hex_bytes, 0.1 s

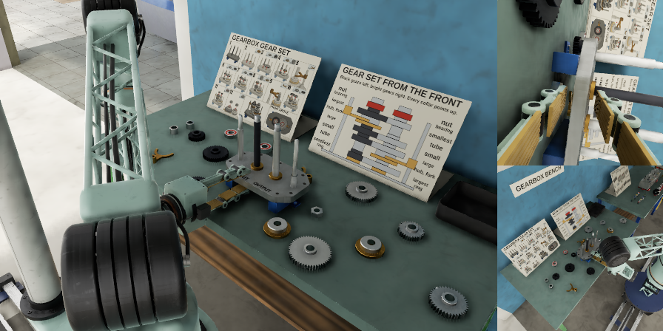R -24 747 1047, 68 14 72, 10 -99 10, 49. Camera 798, 0 55 83, 100 0 0

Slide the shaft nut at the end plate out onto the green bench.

80A7EE77F800801800B84
